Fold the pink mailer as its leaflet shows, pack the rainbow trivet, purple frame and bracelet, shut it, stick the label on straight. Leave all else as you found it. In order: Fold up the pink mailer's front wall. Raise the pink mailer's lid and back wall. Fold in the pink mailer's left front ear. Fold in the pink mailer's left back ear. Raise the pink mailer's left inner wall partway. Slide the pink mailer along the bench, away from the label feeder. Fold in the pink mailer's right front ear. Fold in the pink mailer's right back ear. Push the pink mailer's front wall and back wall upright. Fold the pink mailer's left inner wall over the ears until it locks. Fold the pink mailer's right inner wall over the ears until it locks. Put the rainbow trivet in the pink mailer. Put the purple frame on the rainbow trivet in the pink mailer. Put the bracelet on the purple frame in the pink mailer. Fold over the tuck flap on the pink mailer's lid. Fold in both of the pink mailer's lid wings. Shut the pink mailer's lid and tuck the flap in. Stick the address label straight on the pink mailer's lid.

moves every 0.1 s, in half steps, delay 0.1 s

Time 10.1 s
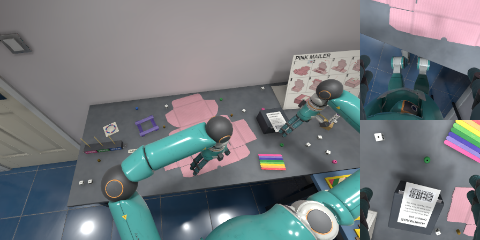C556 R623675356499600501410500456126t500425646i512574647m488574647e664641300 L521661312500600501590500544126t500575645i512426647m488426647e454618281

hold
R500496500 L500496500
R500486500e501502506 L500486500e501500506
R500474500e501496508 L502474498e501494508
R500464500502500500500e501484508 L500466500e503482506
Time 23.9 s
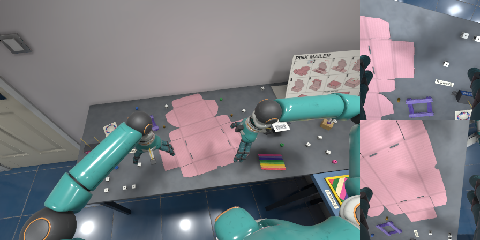C556 R549664330486599505509507401126t500425646i512574647m488574647e632609329 L466662319500600500404500472126t500575645i512426647m488426647e429603254

R515490474495478482500e483486507
R512490479495482487500e485488504
R510494485496486489500e489492504
R506496492499492493500
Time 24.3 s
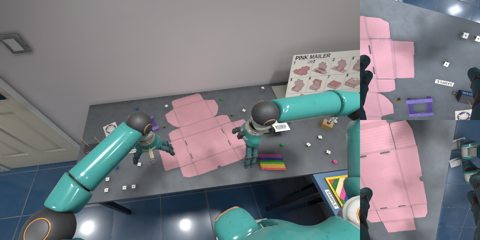C556 R553663325497600501524502403126t500425646i512574647m488574647e630607330 L466662319500600500404500472126t500575645i512426647m488426647e429602254

R502500496499496497500
R501500498
hold
hold
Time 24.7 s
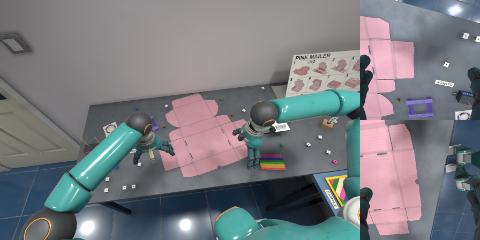C556 R554662323500600500528500404126t500425646i512574647m488574647e629607330 L466663319500600500404500472126t500575645i512426647m488426647e429602254

hold
B502498498
B508492494
B517484488
B525477482
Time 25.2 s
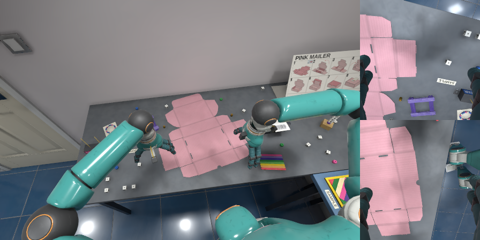C556 R555662325500600501527501404126t500425646i512574647m488574647e630607332 L468662322501600501404501473126t500575645i512426647m488426647e430602256

B530471477
B533468475
B534468475
B531471477
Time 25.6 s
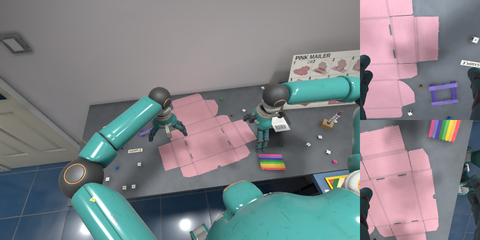C556 R569663343500600500520500402126t500425646i512574647m488574647e642607342 L481662346500600500402500479126t500575645i512426647m488426647e437602280

B526475480
B519482485
B511490492
hold
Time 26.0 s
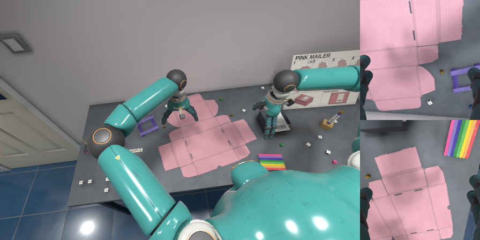C556 R580663356500600500515500401126t500425646i512574647m488574647e654607352 L493663364500600500401500485126t500575645i512426647m488426647e446602302

hold
L497500497500500500500
L500500500
hold
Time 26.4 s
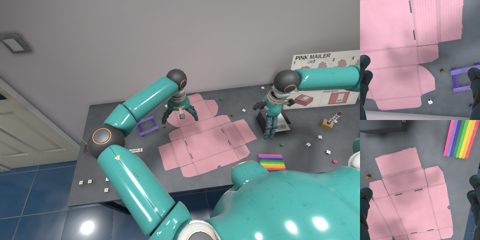C556 R579662355500600500515500401126t500425646i512574647m488574647e655607352 L492662363500600500401500485126t500575645i512426647m488426647e447602304

hold
hold
hold
hold
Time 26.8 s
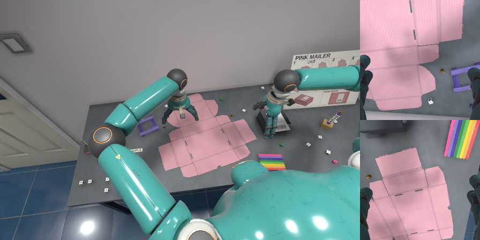C556 R579662355500600500515500401126t500425646i512574647m488574647e655607352 L492662363500600500401500485126t500575645i512426647m488426647e447602304

hold
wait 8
R489516490504498501500t500503500i500497500m500497500 L512516508500498500500t500497500i500503500m500503500
R477532480508496503500t500512500i500489500m500489500 L526532517500496500500t500488500i500512500m500512500
R472540476510494501500i500488500m500488500 L531540521500494500500t500488500i500512500m500512500
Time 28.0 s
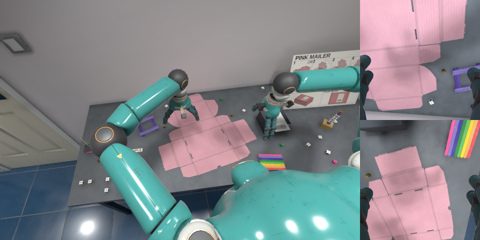C556 R578665354499600502516502401126t500427646i512572647m488572647e654607353 L494665364500600500401500484126t500573646i512428647m488428647e447603304

R474538477510494501500t500510500i500489500m500489500 L531536521500494500500t500489500i500511500m500511500
R475538475509494503500t500507499i500490499m500490499 L530536518500494500500t500497501i500501500m500501500
R475538475509496503500t500506500i500489500m500489500 L530536518t500491502i500507501m500507501
R474538477509496503500t500506500i500489500m500489500 L529536520502496501500t500501500i500503500m500503500
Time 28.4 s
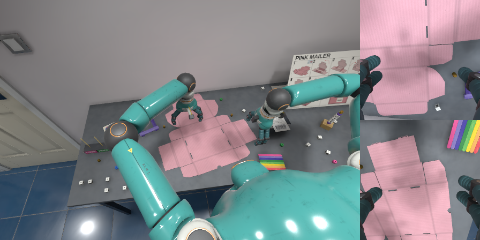C556 R571674348497599510520511403098t500441646i512555647m488555647e647614357 L502674369500600499402500480105t500561647i512439647m488439647e455609311

R474538477508494503500t500506500i500489500m500489500 L529538520502494501500t500500499
R474538477508494501500t500507500i500496500m500496500 L530538518500494500500t500501498i500498499m500498499
R472538476510494501500t500508500i500495500m500495500 L532538519500494500500t500490501i500508501m500508501
R472538476509494503500t500509500 L531536521500494500500t500499500i500500499m500500499
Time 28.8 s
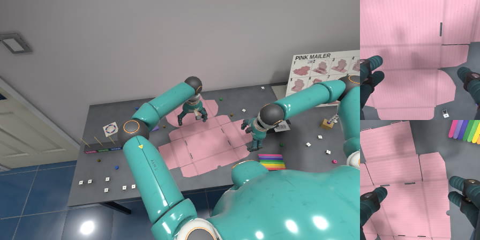C556 R566682343495598517524518405082t500448646i512547647m488547647e639621360 L508682374500600500403500475099t500559646i512442647m488442647e462614316

R475538475509494503500t500501500i500496500m500496500 L529536520500496500500t500495500i500505500m500505500
R477540475510496501500t500509500i500488499m500488499 L530536518502496501500t500504499i500496499m500496499e535516516
R476540477510496501500t500502500i500499500m500499500 L530538518502494501500e535516516
R474538477509494503500t500503500i500498500m500498500 L530536518501494498500
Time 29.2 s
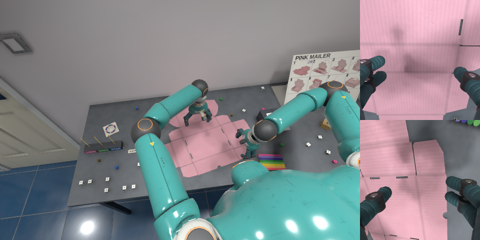C556 R560691338493597524527525407066t500456646i512539646m488539646e630630361 L515690378500600500404500471097t500558646i512444647m488444647e470618320

R474538477509494503500t500511499i500494500m500494500 L530538518500494500500
R474536477509494503500t500499500i500503500m500503500 L531536521
R476536477508496503500t500498500i500504500m500504500 L528534518500496500500
R486524485504498499500t500494500 L518520510
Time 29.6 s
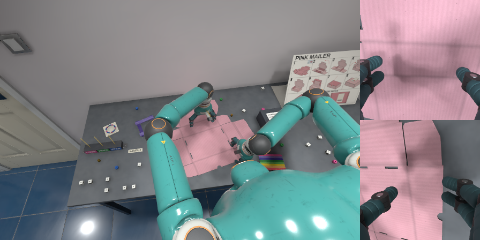C556 R554699333489595530530532410066t500458646i512540647m488540647e621638361 L521698382500600499405500468100t500559646i512442646m488442646e479624323

R495508496502498501500 L505506504
hold
R502500501500500500500
hold
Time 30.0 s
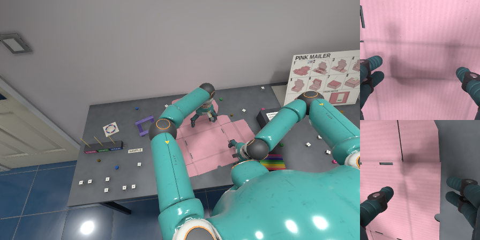C556 R554700333489594531531533411072t500455646i512543647m488543647e620639360 L522699382500600500405500468100t500559646i512442646m488442646e480625323

Rt500503495i500496494m500496494 L500502500
R498506499t500508491i500489484m500489484 L502512501
R499512497t500511486i500489485m500489485 L502526501
R499516497t500511487i500490489m500490489 L502532501
R499516497t500508492i500497496m500497496 L502530501
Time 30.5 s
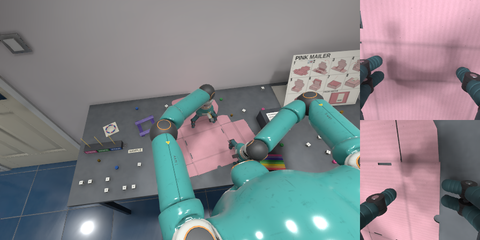C556 R554701332489594531531533411054t500462638i512533634m488533634e619640360 L522702383500600499405500467100t500559646i512442646m488442646e480627323

R499516497t500505497i500501500m500501500 L500522500
R499516496t500500505i500497499m500497499 L500516500
R499514496t500493505i500498500m500498500 L502512501
R499514497t500499499 L500512500
